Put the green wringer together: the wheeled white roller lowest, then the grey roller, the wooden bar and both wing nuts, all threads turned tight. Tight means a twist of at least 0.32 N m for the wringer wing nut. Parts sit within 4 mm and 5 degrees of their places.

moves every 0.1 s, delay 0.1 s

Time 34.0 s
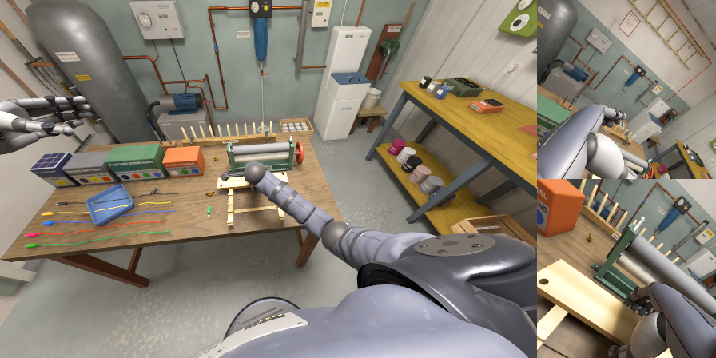C550 R481654372498599511489489599060t515509625i521584626m504583625r487584622l473583609e548623294 L407546324589520540542497409096t515512623i521394624m504394625r487393622l472396602e374593225

Rt500503500i500496500m500502500r500495500l500495500
Rt500504500i500495500m500502500r500495500l500495500
Rt500499500i500495500r501500500l500495500
Rt500505500i500498500m500498500r500499500l500502500
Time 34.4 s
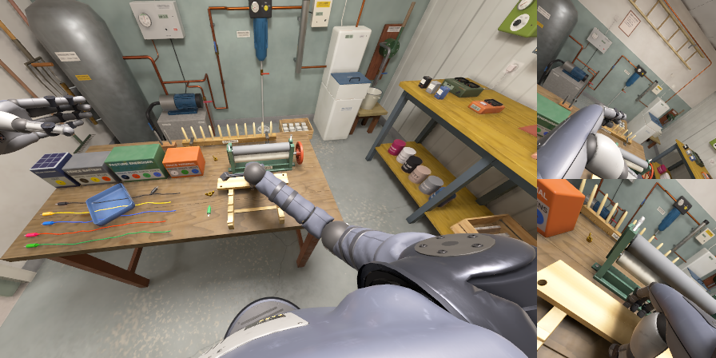C550 R481654372498599510489489599058t515510625i521580626m504585625r487580622l473577609e548623294 L407546324589520540542497409096t515512623i521394624m504394625r487393622l472396602e374593225

Rt501517498i500493499m500495499r500498499l500503500
Rt502529495i499488498m500492499r500496499
Rt502529495i499486498
Rt501530494i499481497m500492499l500498500
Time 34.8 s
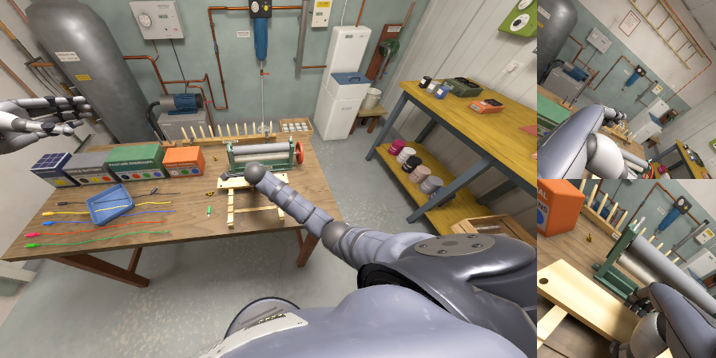C550 R481654372498599510489489599053t516513624i521581626m504581625r487581621l473579609e548623294 L407546324589520540542497409096t515512623i521394624m504394625r487393622l472396602e374593225

Ri500481497l500497500
Rr501495500
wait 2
R500492500
R501483501
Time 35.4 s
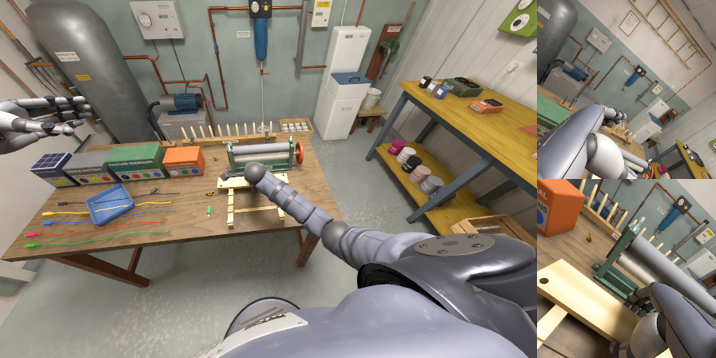C550 R481654372499599510489490599052t516513625i521580626m504580625r488580622l473577609e548623294 L407546324589520540542497409096t515512623i521394624m504394625r487393622l472396602e374593225

R503470505
R507461508e502489516
R511454513e503485521
R515452517
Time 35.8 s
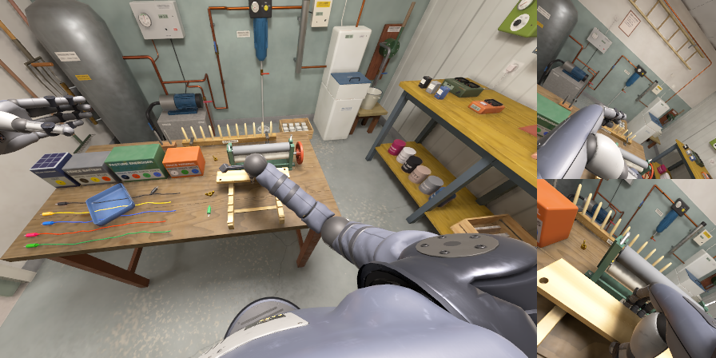C550 R483641375499599511489489599052t516513625i521580626m504580625r488580622l473577609e549619300 L407546324589520540542497409096t515512623i521394624m504394625r487393622l472396602e374593225

R516451519
R515452520
R512459522
R509468525
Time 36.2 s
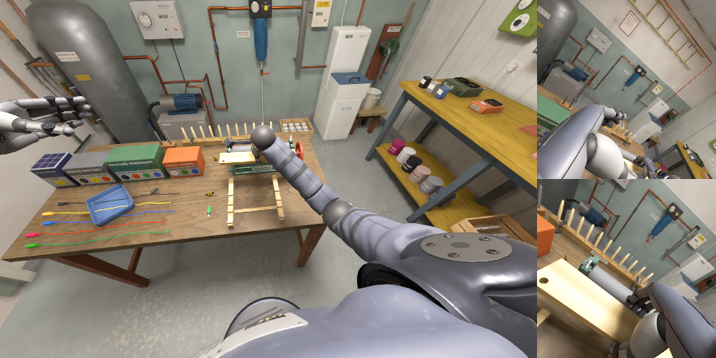C550 R490621383498599511489489599052t516513625i521580626m504580625r488580622l473577609e549611309 L407546324589520540542497409096t515512623i521394624m504394625r487393622l472396602e374593225

R504480530
R500490533
R498497531
R497499527
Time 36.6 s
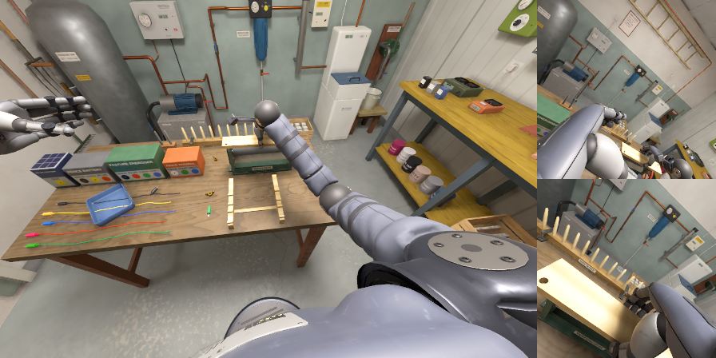C550 R491614396498599510489490599052t516513625i521580626m504580625r488580622l473577609e545603316 L407546324589520540542497409096t515512623i521394624m504394625r487393622l472396602e374593225

R498500519
R498500511t500530493r500495499
hold
R500499501
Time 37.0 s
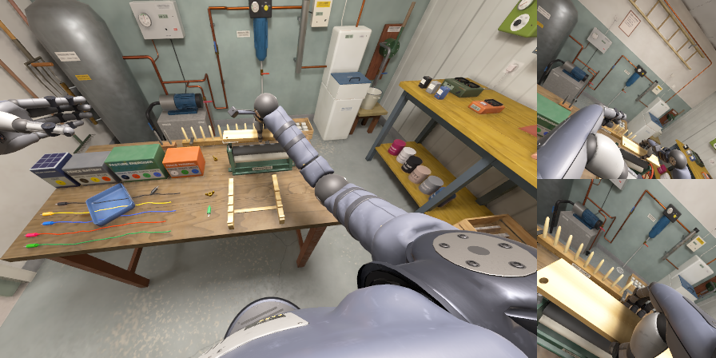C550 R491614403498599510489490599052t516513625i521580626m504580625r488580622l473577609e543600318 L407546324589520540542497409096t515512623i521394624m504394625r487393622l472396602e374593225

hold
hold
R500501499
R500503499
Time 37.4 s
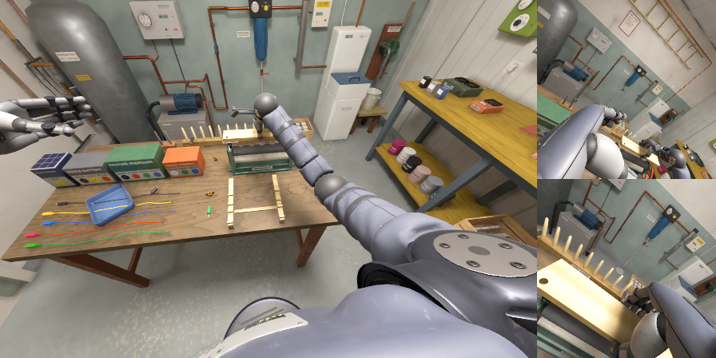C550 R490614404498599510489489599052t515513624i521580626m504580625r487580622l473577609e543600318 L407546324589520540542497409096t515512623i521394624m504394625r487393622l472396602e374593225

R500506500500499499500
R501508500
R501509500
R500508500500499500500
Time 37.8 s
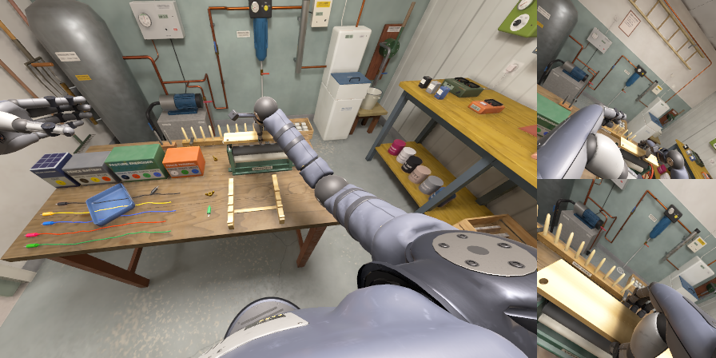C550 R491617404499599510488490599052t515513624i521580626m504580625r487580622l473577609e543601318 L407546324589520540542497409096t515512623i521394624m504394625r487393622l472396602e374593225

R500507500
R500506500
R500506499
R500506499
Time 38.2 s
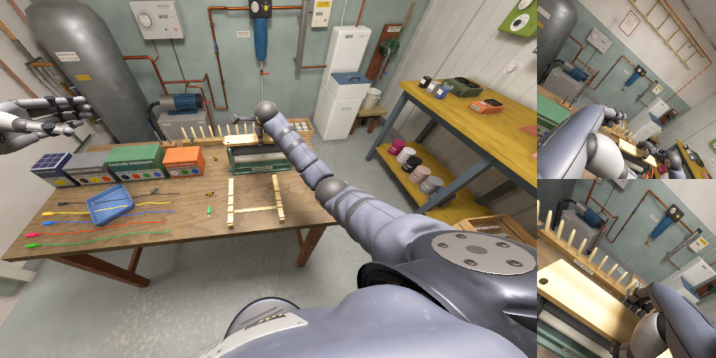C550 R491621404499599510487490599052t515513624i521580626m504580625r487580622l473577609e544602317 L407546324589520540542497409096t515512623i521394624m504394625r487393622l472396602e374593225

R500507500
R501508500
R500509499
R500508500
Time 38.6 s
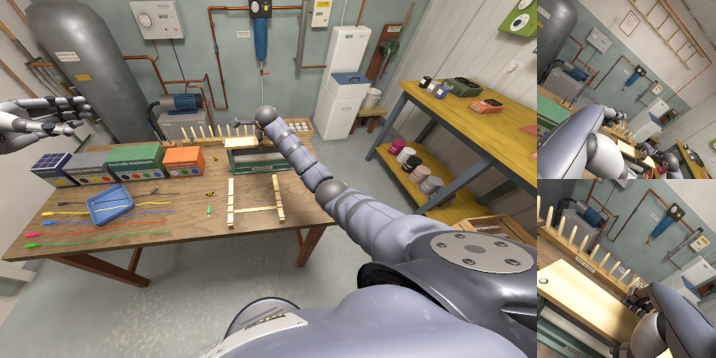C550 R491625404499599510487490599052t515513624i521580626m504580625r487580622l473577609e544604316 L407546324589520540542497409096t515512623i521394624m504394625r487393622l472396602e374593225

R500506500
R501503499
R500501499
hold
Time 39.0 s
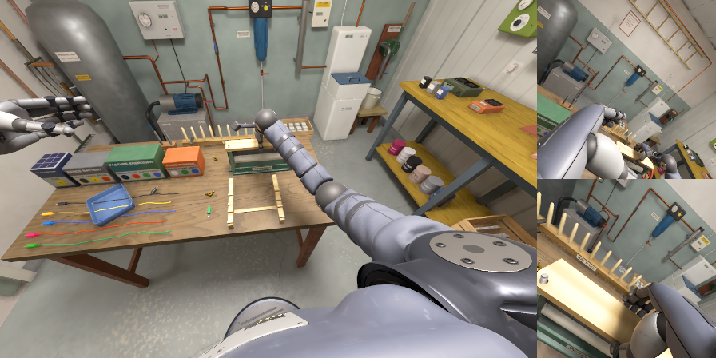C550 R491627404499599510487490599052t515513624i521580626m504580625r487580622l473577609e544604315 L407546324589520540542497409096t515512623i521394624m504394625r487393622l472396602e374594225

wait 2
R500500500t499515498i500491499m500496499r500498500
Rt500501500i500499500m500499500r500499500
Rt500499500i500502500m500502500r500502500l500502500
Rt500498500i500503500m500503500r500503500l500503500
Rt500497500i500504500m500504500r500504500l500505500
Rt500492500i500507500m500507500r500508500l500510500
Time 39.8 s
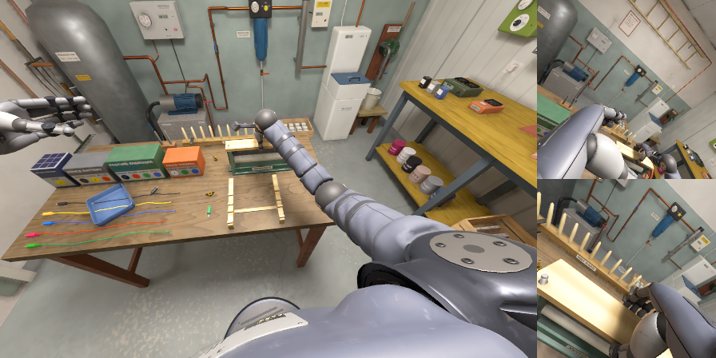C550 R490627404499599510487490599057t515510624i521582626m504582625r487582622l473578609e544604315 L407546324589520540542497409096t515512623i521394624m504394625r487393622l472396602e374594225

Rt500494500i500505500m500505500r500506500l500511499
Rt500497500l500507499
hold
Rt500501500
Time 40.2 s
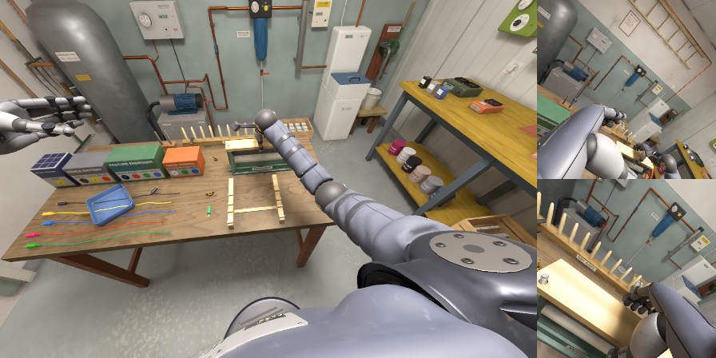C550 R490627404499599510487490599068t515505624i521588626m504588625r487589622l473590609e544604315 L407546324589520540542497409096t515512623i521394624m504394625r487393622l472396602e374593225

Rl500499500
hold
Rl500501500
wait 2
R501494500
R501485500
R500473500
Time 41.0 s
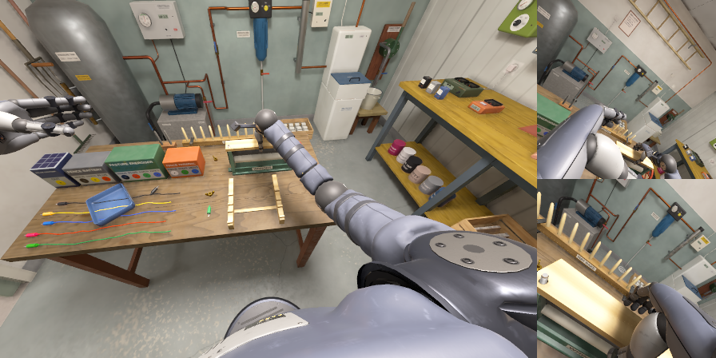C550 R491625404499599510487490599068t515505624i521588626m504588625r487589622l473591608e544603316 L407546324589520540542497409096t515512623i521394624m504394625r487393622l472396602e374593225

R500466500e500486511
R500470500
R500480499
R500491499
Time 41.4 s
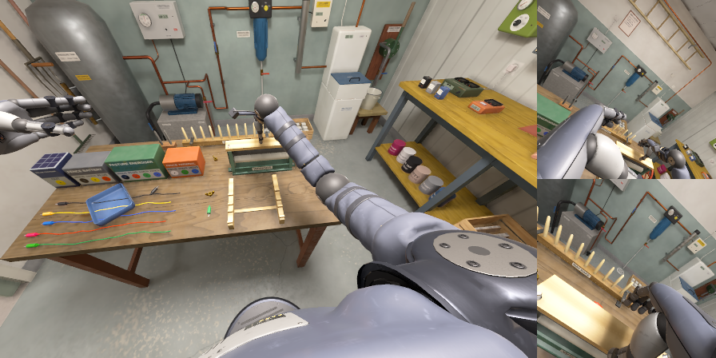C550 R491614404499599510487489599068t515505624i521588626m504588625r487589622l473591608e544599319 L407546324589520540542497409096t515512623i521394624m504394625r487393622l472396602e374593225

R500497500
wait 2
Ri500501500m500499500
Rt500496500i498506500m500489498r500493499l500498501
Rt500490500i496512500m501467481r501472490l502480502
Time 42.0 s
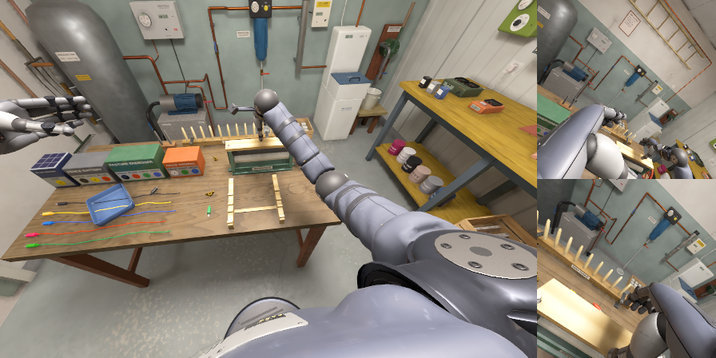C550 R491611404499599510487490599069t515505624i521589626m504587625r487589622l473591609e543598320 L407546324589520540542497409096t515512623i521394624m504394625r487393622l472396602e374593225

Rt500486499i495514498m502461463r502454467l506455490
Rt500487499i496510498m502471459r503462453l507451464
Rm501488473r502482462l503472452
Rt500497499l500495465
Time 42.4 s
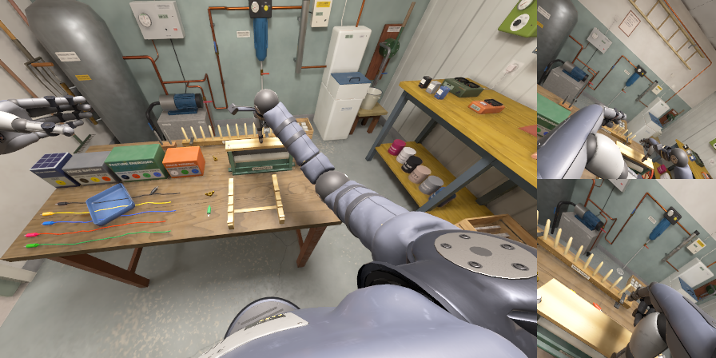C550 R491611404499599510487490599070t515490624i516604624m505547589r489543589l478545596e543598320 L407546324589520540542497409096t515512623i521394624m504394625r487393622l472396602e374593225

Rm500499494l499502485
Rm501500496r500500495l500501495
B504500505
Rm500500499 B515500518
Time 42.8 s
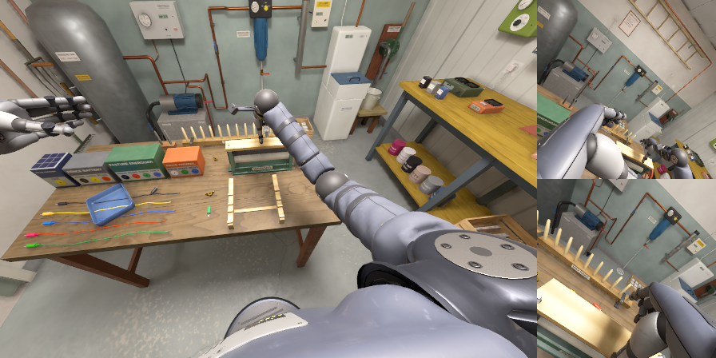C550 R491611404499599510487490599072t515488623i515605624m506543575r490540568l478539560e543598320 L407546324589520540542497409096t515512623i521394624m504394625r487393622l472396602e374593225

R498500501 B530501537
L496503504 B542502555
R493504505499499499500 L493504505 B549503563
B550503562
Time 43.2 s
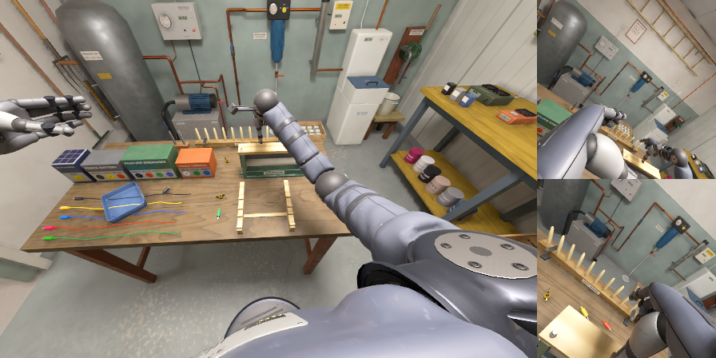C550 R490611404499599510487490599072t515488623i515605624m506543575r490540567l478539559e539598324 L407546324589521541542497409096t515512623i521394624m504394625r487393622l472396602e372593224

B544503554
B532502540
B516501520
R505497496 L505497496
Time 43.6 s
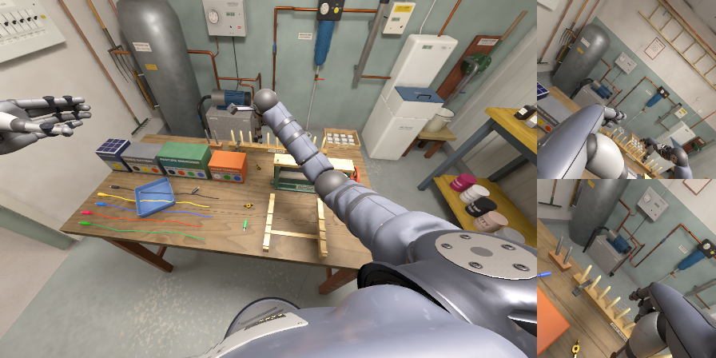C551 R490612404500600509486491599072t515487623i515605624m506543575r490540567l478539559e544598319 L407546323589520540542497409096t515512623i521394624m504394625r487393622l472396602e375593223

R506497496 L506497497
hold
hold
hold
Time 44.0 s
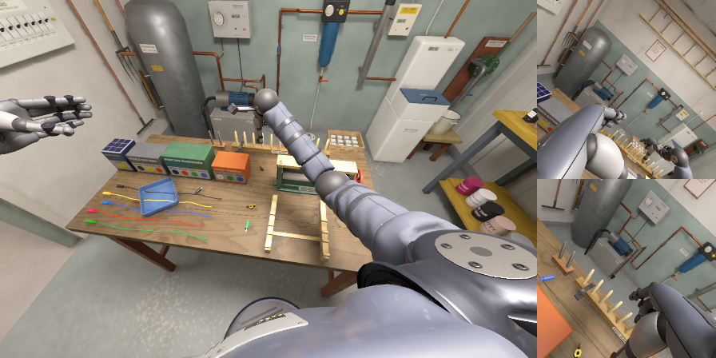C550 R490611404499599510486490599072t515487623i515605624m506543575r490540567l478539559e543598321 L407545324589520540542497409096t515512623i521394624m504394625r487393622l472396602e373594226

hold
R501499499500501500500
R502499499
hold
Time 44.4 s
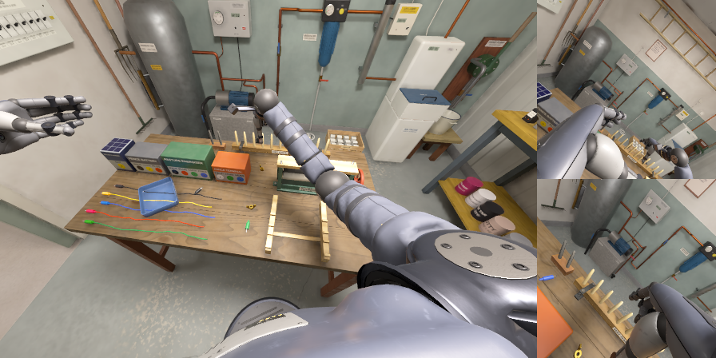C550 R491611404499600510487490599072t515487623i515605624m506543575r490540567l478539559e543598320 L407546324589520540542497409096t515512623i521394624m504394625r487393622l472396602e374593225

Rt500504501i500499500
R499502497t500513502i500491502
R499505492t500515501i500488501
R498511484499500500500i500485501
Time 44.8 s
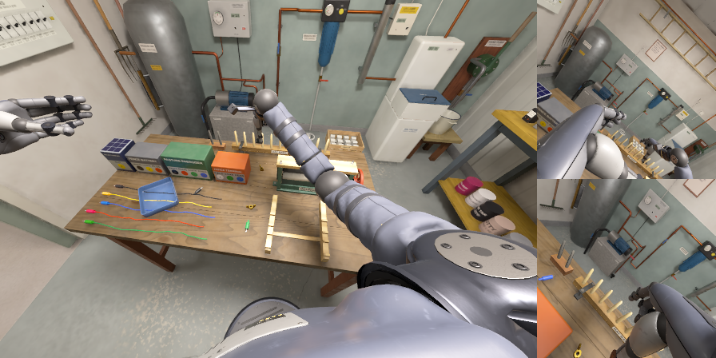C550 R491612403499600510487490599062t515495624i515599625m506543575r490540567l478539559e544599319 L407546324589520540542497409096t515512623i521394624m504394625r487393622l472396602e374593225

R497517476t500506500i500488500
R495523468498500500500i500488500
R494527462t500502498i500489500
R493530458498499500500t500509500i500488500
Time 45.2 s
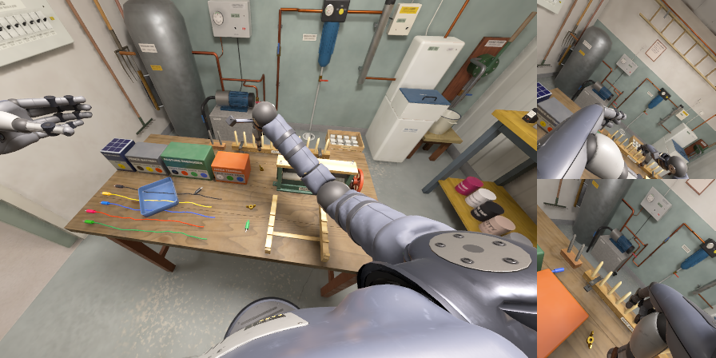C550 R489620392499600508487492599044t515504625i515582625m506543575r490540567l478539559e546609312 L407546324589520540542497409096t515512623i521394624m504394625r487393622l472396602e374593225

R493531457497499500500t500511500i500488500
R494530458497500499500t500511500i500495500
R493530458498500499500t500510500i500495500
R493530458498500500500t500510500
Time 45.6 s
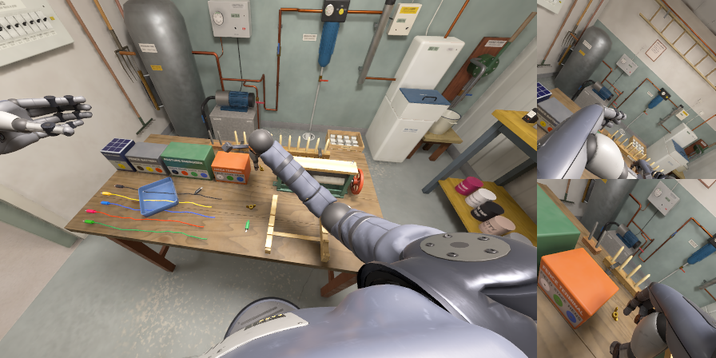C550 R486633373500600505487495599026t515516625i515571626m506543575r490540567l478539559e549619300 L407546324589520540542497409096t515512623i521394624m504394625r487393622l472396602e374593225

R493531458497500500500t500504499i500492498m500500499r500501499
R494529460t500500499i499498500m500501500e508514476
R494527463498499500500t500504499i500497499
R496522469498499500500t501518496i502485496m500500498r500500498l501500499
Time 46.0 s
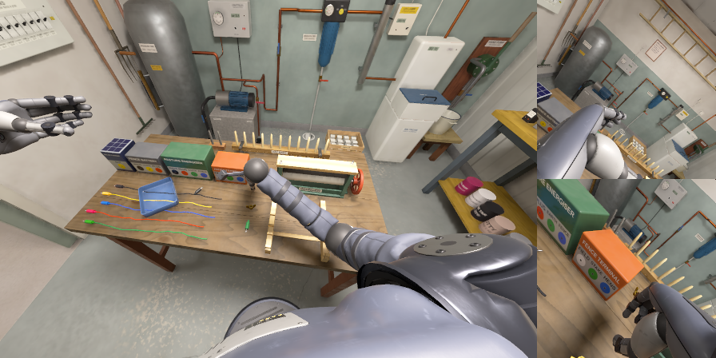C550 R483646356500600502487498599018t515522624i515566625m506543574r490541566l478539559e552626289 L407546324589520540542497409096t515512623i521394624m504394625r487393622l472396602e374593225

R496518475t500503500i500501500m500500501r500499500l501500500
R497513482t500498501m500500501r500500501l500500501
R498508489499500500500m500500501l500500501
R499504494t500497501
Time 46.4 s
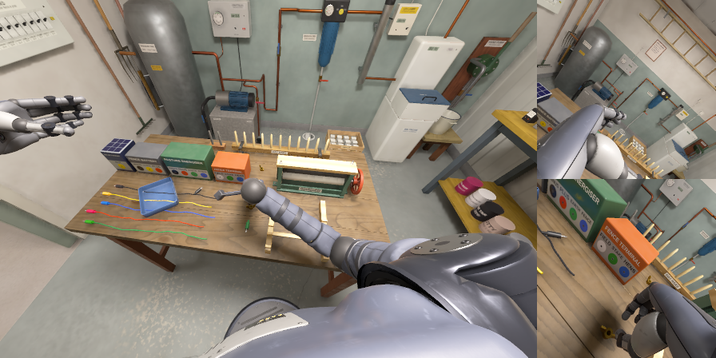C550 R481653346500600501486499599010t515529623i516564625m506544575r490540566l479539559e553628284 L407546324589520540542497409096t515512623i521394624m504394625r487393622l472396602e374593225

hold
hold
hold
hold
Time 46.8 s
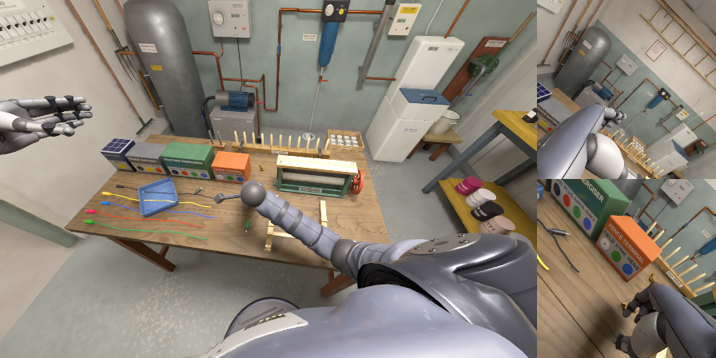C550 R481654345500600500486500599015t515526624i515567625m506544574r490540566l479539560e553628283 L407546324589520540542497409096t515512623i521394624m504394625r487393622l472396602e374593225

hold
R502501510
R503501520500498500500
R504502528
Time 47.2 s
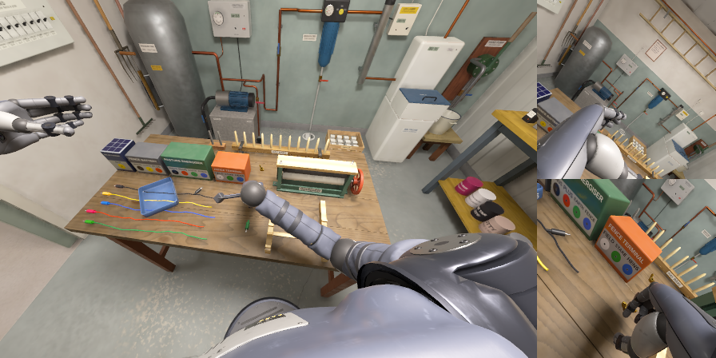C550 R481654346500600500486500599015t515526624i515567625m506544574r490540566l479539560e553628284 L407546324589520540542497409096t515512623i521394624m504394625r487393622l472396602e374594225

R504502530500498500500
R504501524500498500500
R502500515
R501500507
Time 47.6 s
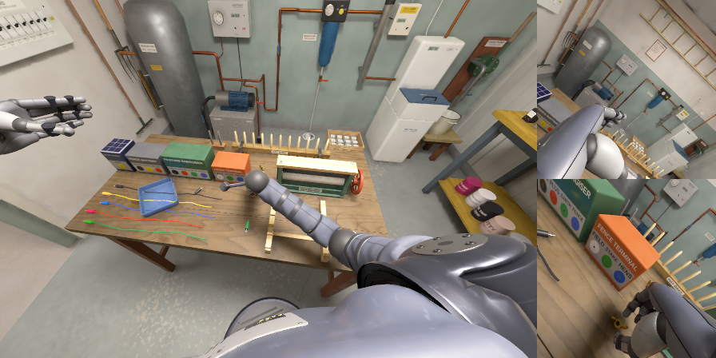C550 R483655358500600500482500598015t515526624i515567625m506544574r490540566l479539560e553625290 L407546324589520540542497409096t515512623i521394624m504394625r487393622l472396602e374593225

hold
hold
hold
R501505500500499500500
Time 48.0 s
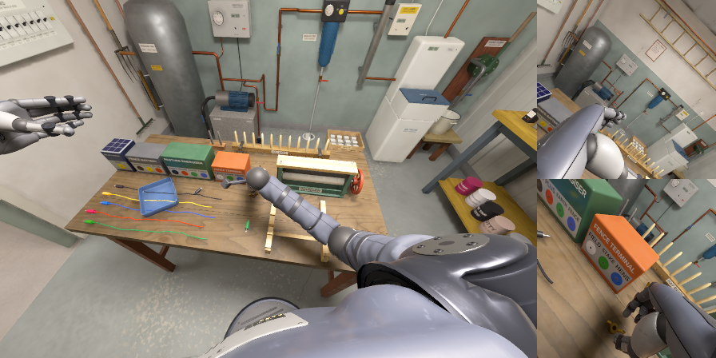C550 R483655360500600500482500598015t515526624i515567625m506544574r490540566l479539560e553625291 L407546324589520540542497409096t515512623i521394624m504394625r487393622l472396602e374593225

R501510500500498500500
R501513500
R500514500
R500513500
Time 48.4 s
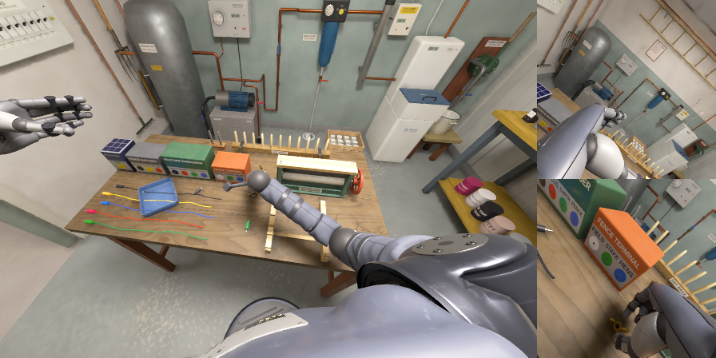C550 R483660360500600500481500598015t515526624i515567625m506544574r490540566l479539560e553625290 L407546324589520540542497409096t515512623i521394624m504394625r487393622l472396602e374593225

R500510500
R500507500
R500504499
R500502499
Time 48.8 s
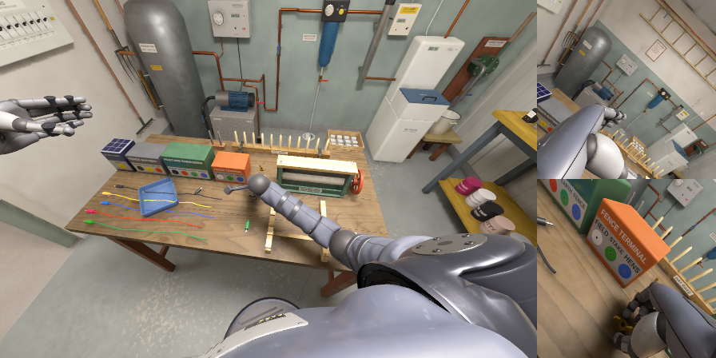C550 R483663360500600500481500598015t515526624i515567625m506544574r490540566l479539560e553626289 L407546324589520540542497409096t515512623i521394624m504394625r487393622l472396602e374593225

hold
hold
Rt500504500i500497500
Rt500505500
Ri500496500
